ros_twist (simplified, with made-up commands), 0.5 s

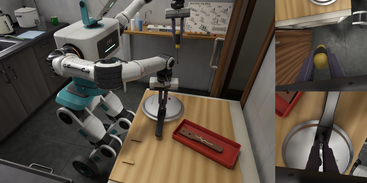R 454 -67 64, 1 0 -100, -97 -26 -1, 8. L 433 288 293, 12 -8 -99, -99 -12 -11, 29. Base. Camera 619 -763 686, -32 74 -59, 93 38 -3

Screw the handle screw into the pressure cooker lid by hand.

right_twist: {linear: {x: 0.000, y: 0.000, z: 0.000}, angular: {x: 0.00, y: 0.00, z: -0.58}}
right_gripper: {position: 0.015}
left_twist: {linear: {x: 0.000, y: 0.000, z: 0.000}, angular: {x: 0.00, y: 0.00, z: 0.00}}
left_gripper: {position: 0.000}
cmd_vel: {linear: {x: 0.000, y: 0.000}, angular: {z: 0.000}}
